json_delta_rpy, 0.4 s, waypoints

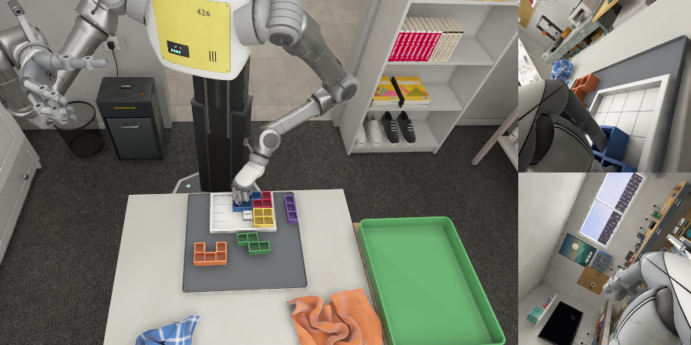R 557 -23 674, -2 99 14, 100 2 -4, 104, tips 9 -10 133, 25 112 135, 7 113 135, -11 113 131. L 302 209 33, 24 10 -97, -89 43 -17, 8, tips 16 -34 134, 17 -66 135, 7 -49 68, -11 -47 60. Base. Camera 976 371 1087, -61 -10 -79, -25 97 6

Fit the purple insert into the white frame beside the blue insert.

{"right": {"position": {"x": -0.1, "y": 0.2, "z": 0.1}, "rotation": {"roll": 0.1, "pitch": 0.0, "yaw": 0.0}}, "left": {"position": {"x": -1.5, "y": 9.5, "z": 26.7}, "rotation": {"roll": 0.0, "pitch": 0.1, "yaw": 3.0}, "grip": 0.14, "thumb": {"thumb_x": -1.1, "thumb_y": 5.6, "thumb_z": 0.1}, "index": {"index_x": -0.1, "index_y": -6.9, "index_z": -0.1}, "middle": {"middle_x": 0.0, "middle_y": 1.0, "middle_z": 4.5}, "ring": {"ring_x": 0.0, "ring_y": 1.7, "ring_z": 7.1}}}
